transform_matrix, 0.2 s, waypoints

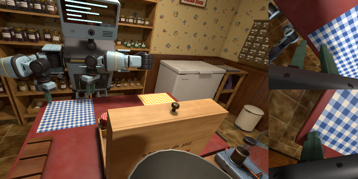R 347 -256 16, 3 3 -100, 71 71 4, 0. L 343 -25 49, 2 -9 -100, 71 -70 8, 28. Base. Camera 1106 -41 468, -83 34 -45, 33 94 11
right matrix: -0.707 0.707 0.031 0.347 0.707 0.706 0.032 -0.256 0.001 0.045 -0.999 0.016; gripper: 0.000
left matrix: 0.703 0.710 0.025 0.343 0.709 -0.699 -0.095 -0.025 -0.050 0.084 -0.995 0.049; gripper: 0.028
base: 0.000 0.000 0.000

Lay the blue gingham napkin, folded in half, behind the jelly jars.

right matrix: -0.706 0.707 0.031 0.348 0.708 0.706 0.032 -0.256 0.001 0.045 -0.999 0.018
left matrix: 0.703 0.711 0.014 0.343 0.709 -0.699 -0.095 -0.025 -0.058 0.076 -0.995 0.049
base: -0.001 -0.001 0.000
